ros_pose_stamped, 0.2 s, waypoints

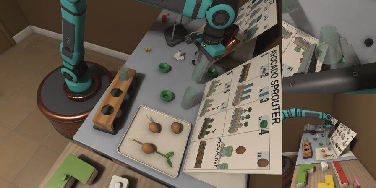R 816 -50 984, 0 0 -100, -66 75 0, 44. Camera 762 -615 1474, -20 56 -80, 94 35 1
pose: {position: {x: 0.8156, y: -0.0503, z: 0.9839}, orientation: {x: -0.356, y: 0.935, z: 0.001, w: 0.000}}
gripper: {position: 0.0444}

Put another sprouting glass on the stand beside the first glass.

pose: {position: {x: 0.7956, y: -0.0654, z: 1.0022}, orientation: {x: -0.355, y: 0.935, z: 0.000, w: 0.001}}
gripper: {position: 0.0345}
